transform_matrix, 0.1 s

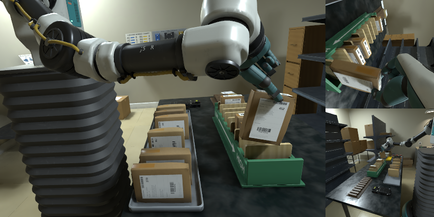R 632 -355 968, 65 0 -76, 1 100 1, 11, tips 15 29 124, 16 66 125, 6 45 64, -10 42 58, -21 41 53. Base. Camera 440 -790 1093, -9 95 -31, 99 7 -9
matrix: -0.758 0.010 0.653 0.632 0.012 1.000 -0.001 -0.355 -0.653 0.007 -0.758 0.968; gripper: 0.011; thumb: 0.015 0.029 0.124; index: 0.016 0.066 0.125; middle: 0.006 0.045 0.064; ring: -0.010 0.042 0.058; little: -0.021 0.041 0.053
base: 0.000 0.000 0.000

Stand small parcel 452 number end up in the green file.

matrix: -0.688 0.016 0.725 0.633 0.029 1.000 0.005 -0.358 -0.725 0.024 -0.688 0.962; gripper: 0.000; thumb: 0.015 0.035 0.123; index: 0.016 0.061 0.124; ring: -0.010 0.041 0.059
